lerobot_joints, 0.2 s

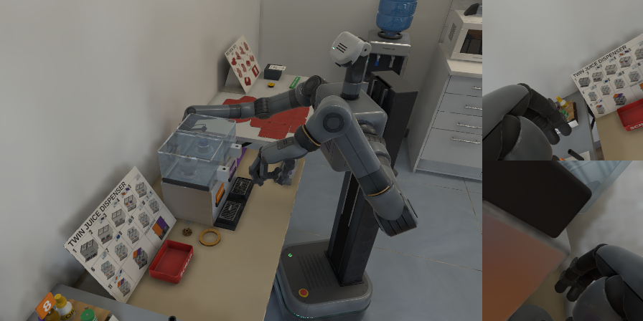R joints 38 40 -13 54 82 -60 -57, 702 -353 93, 15 15 -98, 71 68 21, 44, tips 17 17 124, 26 77 125, 6 77 125, -13 40 67. L joints 17 82 38 113 92 -102 16, 450 431 557, 9 -2 -100, -98 17 -9, 34, tips 16 -21 123, 26 -72 125, 6 -72 124, -13 -40 67. Torso joints 641. Base. Camera 644 1095 1115, -14 -79 -59, -99 17 1
{"right_j1.pos": 38.4, "right_j2.pos": 39.8, "right_j3.pos": -13.5, "right_j4.pos": 54.0, "right_j5.pos": 82.5, "right_j6.pos": -59.7, "right_j7.pos": -57.0, "right_grip.pos": 46, "right_thumb_x.pos": 16.7, "right_thumb_y.pos": 16.6, "right_thumb_z.pos": 123.5, "right_index_x.pos": 26.3, "right_index_y.pos": 76.8, "right_index_z.pos": 124.9, "right_middle_x.pos": 5.6, "right_middle_y.pos": 77.4, "right_middle_z.pos": 124.7, "right_ring_x.pos": -13.1, "right_ring_y.pos": 40.2, "right_ring_z.pos": 66.8, "left_j1.pos": 17.0, "left_j2.pos": 82.1, "left_j3.pos": 37.8, "left_j4.pos": 112.9, "left_j5.pos": 91.6, "left_j6.pos": -102.1, "left_j7.pos": 16.0, "left_grip.pos": 35, "left_thumb_x.pos": 16.2, "left_thumb_y.pos": -21.4, "left_thumb_z.pos": 123.1, "left_index_x.pos": 25.8, "left_index_y.pos": -71.8, "left_index_z.pos": 124.8, "left_middle_x.pos": 5.6, "left_middle_y.pos": -72.0, "left_middle_z.pos": 124.3, "left_ring_x.pos": -13.1, "left_ring_y.pos": -40.2, "left_ring_z.pos": 66.6, "t1.pos": 641.2, "forward.pos": 0.0, "left.pos": 0.0, "turn_left.pos": 0.0}

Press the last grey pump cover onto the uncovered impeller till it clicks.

{"right_j1.pos": 38.5, "right_j2.pos": 39.4, "right_j3.pos": -13.4, "right_j4.pos": 52.9, "right_j5.pos": 82.7, "right_j6.pos": -59.4, "right_j7.pos": -58.0, "right_grip.pos": 46, "right_thumb_x.pos": 16.8, "right_thumb_y.pos": 16.8, "right_thumb_z.pos": 123.9, "right_index_x.pos": 26.5, "right_index_y.pos": 76.8, "right_index_z.pos": 124.9, "right_middle_x.pos": 5.6, "right_middle_y.pos": 77.4, "right_middle_z.pos": 124.3, "right_ring_x.pos": -13.1, "right_ring_y.pos": 40.2, "right_ring_z.pos": 66.7, "left_j1.pos": 17.0, "left_j2.pos": 82.1, "left_j3.pos": 37.7, "left_j4.pos": 112.9, "left_j5.pos": 91.6, "left_j6.pos": -102.0, "left_j7.pos": 16.0, "left_grip.pos": 35, "left_thumb_x.pos": 16.3, "left_thumb_y.pos": -21.1, "left_thumb_z.pos": 123.2, "left_index_x.pos": 26.0, "left_index_y.pos": -71.8, "left_index_z.pos": 124.1, "left_middle_x.pos": 5.6, "left_middle_y.pos": -72.0, "left_middle_z.pos": 124.2, "left_ring_x.pos": -13.2, "left_ring_y.pos": -40.2, "left_ring_z.pos": 66.0, "t1.pos": 641.1, "forward.pos": 0.0, "left.pos": 0.0, "turn_left.pos": 0.0}
